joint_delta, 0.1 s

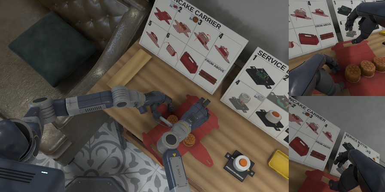R joints 23 57 -90 80 -16 -55 94, 661 -34 106, 59 12 -80, 81 -8 59, 44, tips 15 18 124, 24 77 125, 6 77 125, -10 40 66, -21 39 59. L joints 46 40 -79 82 45 -38 36, 575 61 20, 7 -56 -83, -99 4 -11, 32, tips 15 -23 125, 24 -70 125, 7 -71 125, -10 -40 66, -22 -40 60. Torso joints 563. Base. Camera 202 -188 1291, 26 26 -93, 73 -69 1

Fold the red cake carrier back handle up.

R489532529480638534442499t500498500i500499500m500498500r500500500l500500500 L498494496492494508496504t493504500i500500500m500500500r500500500l500500500 B500500500
